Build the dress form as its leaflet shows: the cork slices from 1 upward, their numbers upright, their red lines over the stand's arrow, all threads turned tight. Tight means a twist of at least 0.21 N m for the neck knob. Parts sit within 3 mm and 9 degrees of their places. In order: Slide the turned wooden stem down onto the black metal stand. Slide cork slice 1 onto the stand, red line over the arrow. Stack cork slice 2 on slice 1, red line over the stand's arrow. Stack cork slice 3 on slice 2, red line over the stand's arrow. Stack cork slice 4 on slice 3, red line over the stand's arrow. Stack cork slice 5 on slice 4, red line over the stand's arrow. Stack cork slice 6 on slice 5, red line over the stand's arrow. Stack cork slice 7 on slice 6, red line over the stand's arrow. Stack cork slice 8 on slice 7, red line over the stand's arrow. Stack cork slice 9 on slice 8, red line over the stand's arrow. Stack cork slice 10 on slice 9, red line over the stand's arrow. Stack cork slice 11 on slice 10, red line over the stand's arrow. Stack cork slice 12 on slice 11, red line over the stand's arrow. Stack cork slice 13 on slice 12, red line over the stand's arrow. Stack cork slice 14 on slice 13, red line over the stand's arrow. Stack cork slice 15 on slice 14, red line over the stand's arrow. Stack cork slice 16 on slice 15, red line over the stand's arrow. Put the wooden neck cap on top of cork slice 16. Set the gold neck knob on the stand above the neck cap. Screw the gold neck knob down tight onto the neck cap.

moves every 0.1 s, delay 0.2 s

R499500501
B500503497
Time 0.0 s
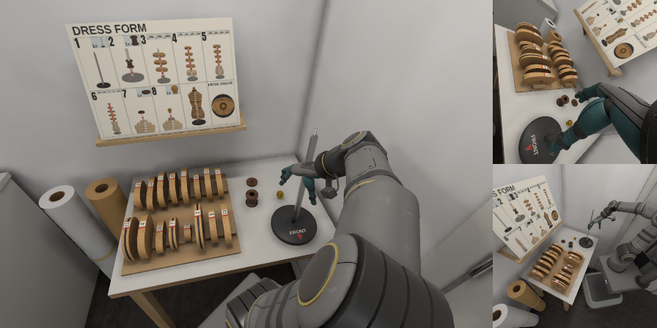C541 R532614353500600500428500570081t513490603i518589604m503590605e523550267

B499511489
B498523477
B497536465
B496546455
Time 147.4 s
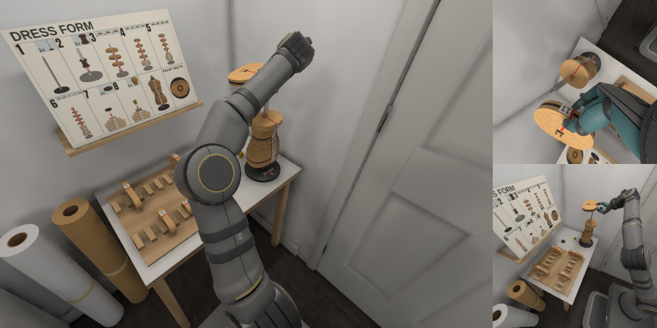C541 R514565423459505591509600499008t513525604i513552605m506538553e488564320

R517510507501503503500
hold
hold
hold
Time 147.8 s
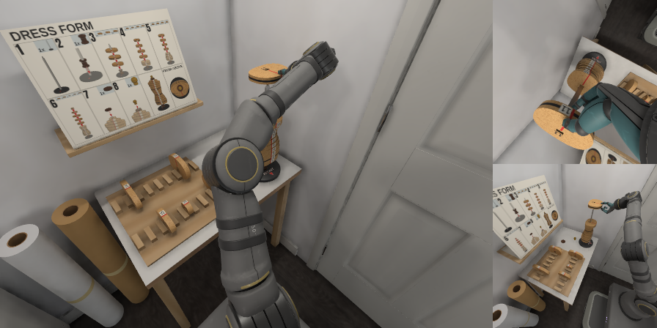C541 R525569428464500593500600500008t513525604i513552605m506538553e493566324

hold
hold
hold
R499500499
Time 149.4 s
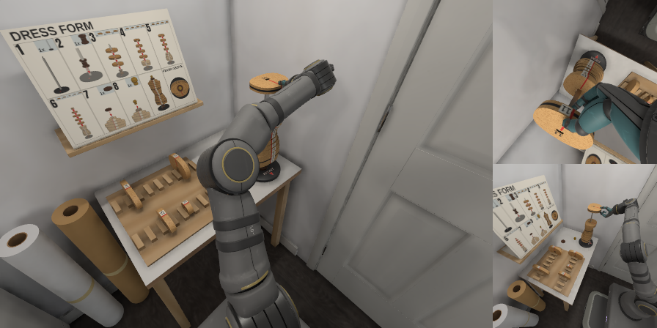C541 R524578428464499593497600500008t513525604i513553605m506538553e490566323

R501508499t500498500i500501500
R501510499t500498500i500502500e496503502
R500515499t500495500i500505500m500500501e494504502
R500528500i500505500m500499504e493506503
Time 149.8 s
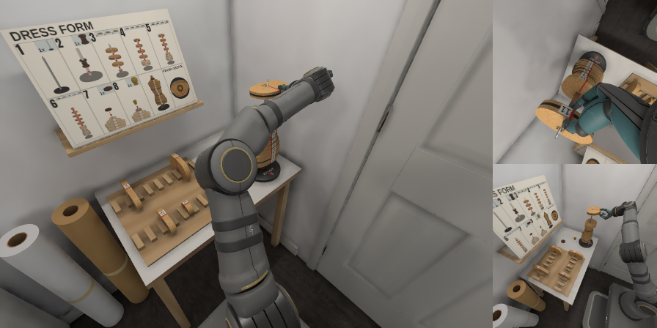C541 R525582427464499593497600500011t512523604i513555605m506538553e489566323

R499539500i500504500m500500505e493507503
R500543500m499500505e493508505
R500540500m499500505
R500530500t500499500
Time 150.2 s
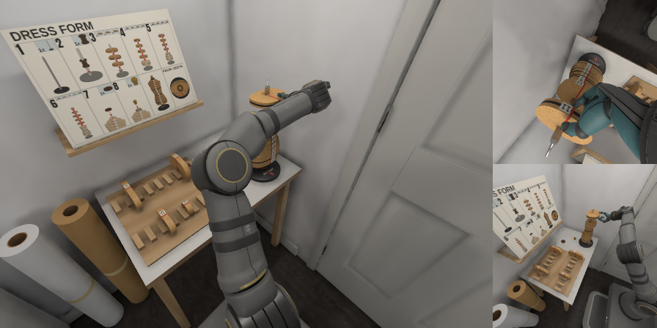C541 R525592427464499593497600500018t512519604i513561605m506538557e487568325

R500519500m500499503
Ri500499500m500500501
Rm500500501
Rm500500501
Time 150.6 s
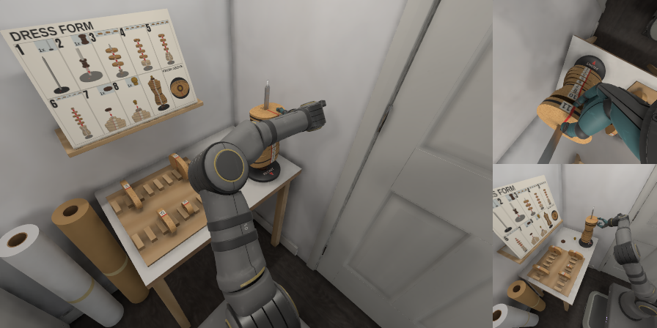C541 R525602427464499593497600500018t512518604i513561605m505537561e486570326

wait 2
R500501500
R501502499
R502504497
R503506496
R504505494
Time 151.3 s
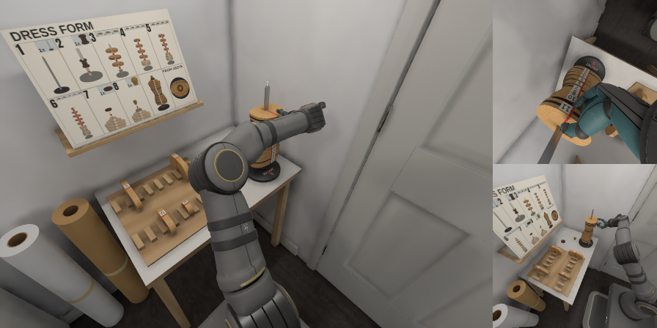C541 R525603427464499593497600500018t512518604i513560605m505537562e486570326

R506503492t501502500
R506501489500499498500t501503500i500497500
R504501485501497495500t501507499i501491498m500500498
R494501484501494489500t501507499i501491498m500500497e488496491
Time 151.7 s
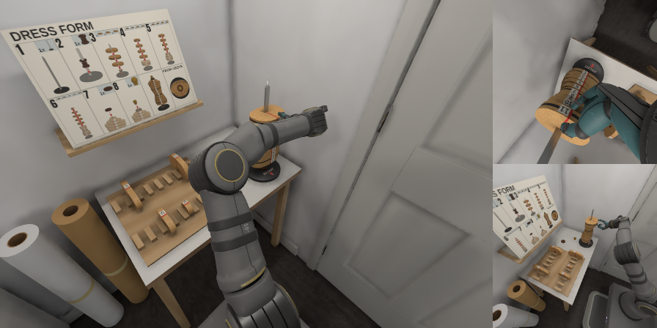C541 R527605424464499593497600500017t512519604i513561605m505537562e486569325

R483502484502490483500t500498501i500502501m500500501e480497487
R472504486503487478500m500500502e474499484
R466506488503486476500i499505501
R461508492503486475500
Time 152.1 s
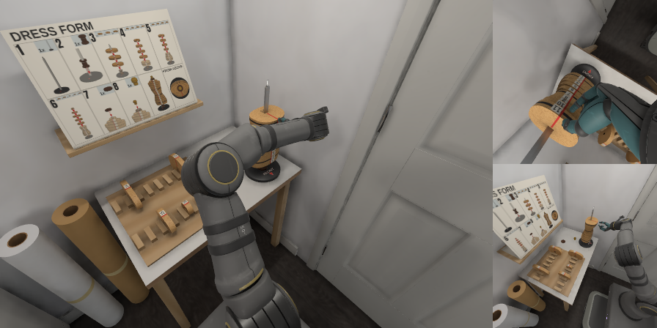C541 R524606418456503590512599502011t513522604i513556605m505536561e481568321

R456511495503486475500
R452515499503486476500e467512483
R448518503503486476500
R445520506503486476500
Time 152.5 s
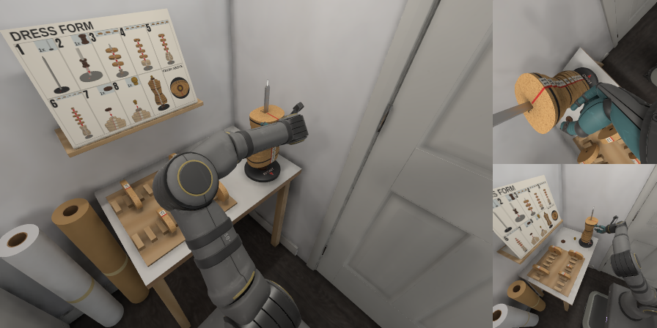C541 R509609415444515581541590511016t513519605i513559605m505537562e470569314

R442521508503485475500
R442521509503485475500e471525486
R442521510503486476500e473528488
R444521510503486476500e475530489
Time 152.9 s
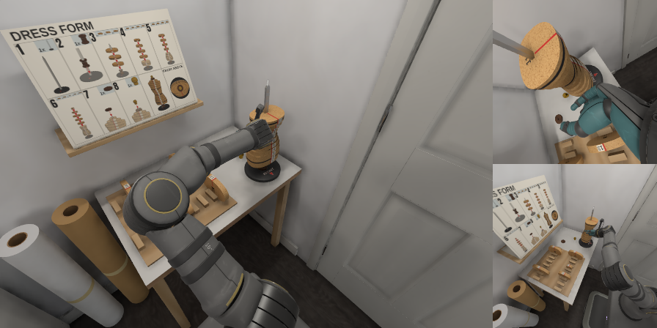C541 R489617417437531571564573524016t513519605i513559605m505537562e458577308

R445521510503486476500e478530490
R446521510504486475500e481531492
R445521510504486476500e484532493
R445520510503486476500e487533495
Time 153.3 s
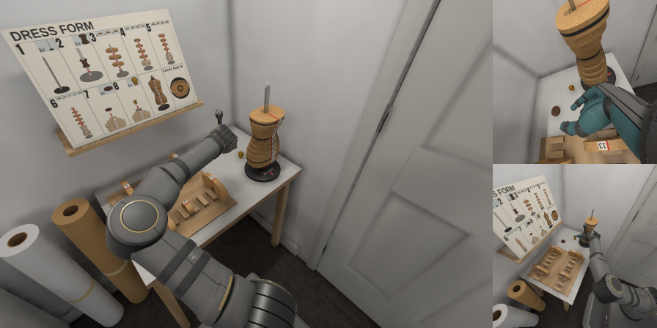C541 R469626420437548561577550540016t513519605i513559605m505537562e450588305

R446520510503486476500e490533499
R446520510503486476500e492535500
R447521510504486476500
R453522510503488480500
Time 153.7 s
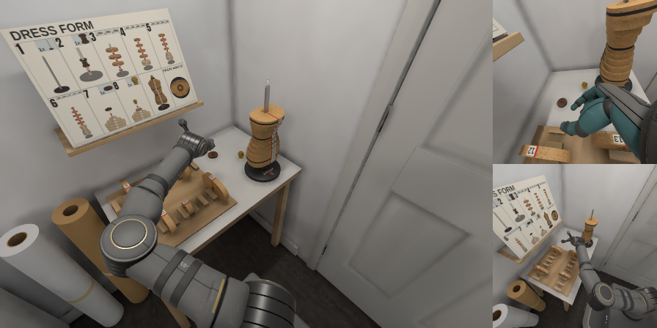C541 R449633423445564553580523555016t513519605i513559605m505537562e446600304

R462523510502490484500
R476521508501494491500
R487518506
R496510504
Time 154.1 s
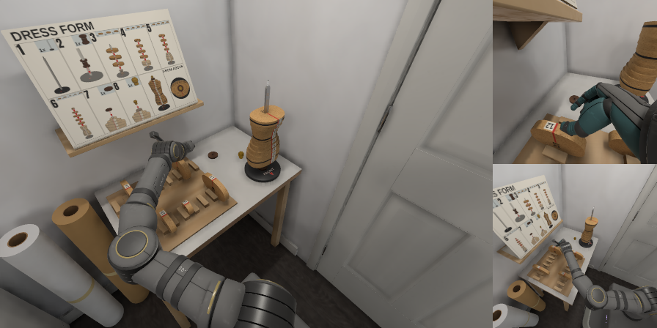C541 R433642426455575548574502567016t513519605i513559605m505537562e446611307

hold
hold
hold
hold
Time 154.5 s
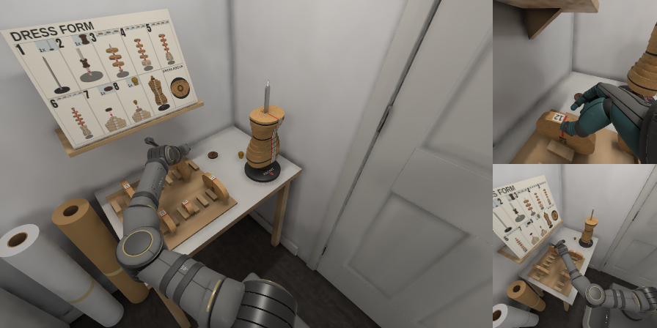C541 R431646427455576548573500568016t513519605i513559605m505537562e447612308

hold
R502499500
hold
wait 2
R500503502
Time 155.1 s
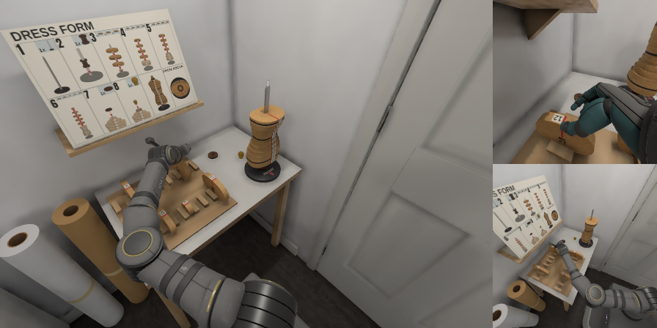C541 R431646427455576548573500568016t513519605i513559605m505537562e447612308

R499507503
R497513505
R496516505t500504500i500497500
R496516505t500507500i500495500
R497511504
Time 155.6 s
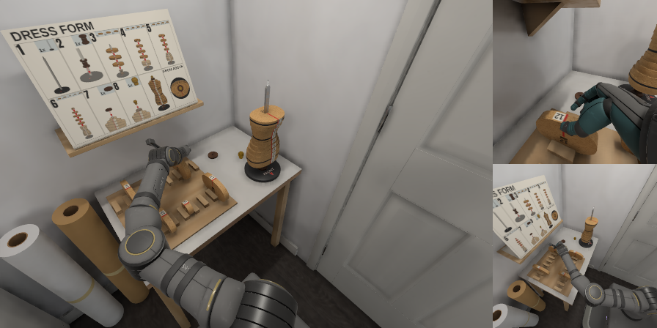C541 R430650429455576548573500568015t513520605i513558605m505537562e448614310

R499506503t500505500i500495500
R500502501t500501500i500498500
Rt500506498i501495498m500500499
Rt501511497i502490497m500500497
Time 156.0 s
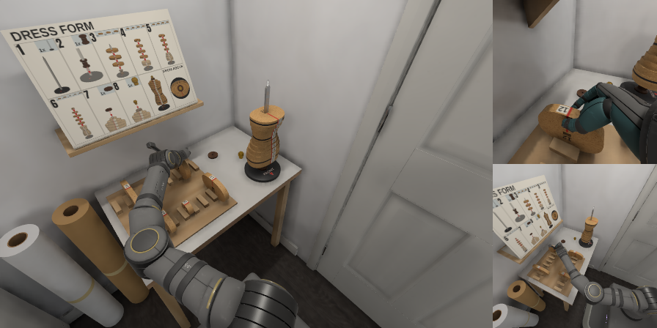C541 R429653430455576548573500568008t513525605i513555606m505537562e449616311

Rt501514495i502487496
R500498500m500500497
R500490500t501513496m500500497
R502480499501501502500i502487496e498495495
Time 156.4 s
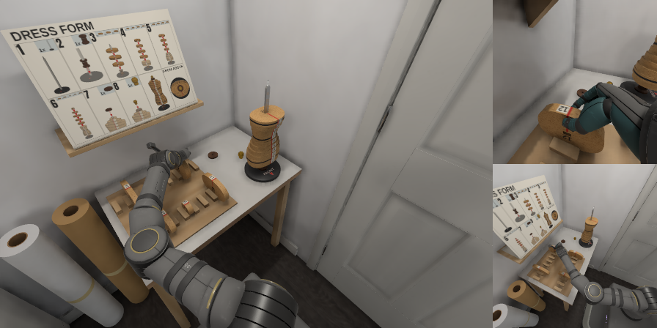C541 R429653430455576548573500568006t513526604i513554605m505537559e449616311

R508469494501506509500m500500497
R515463488501511515500
R521458485501515521500
R525458485501516523500m500500498
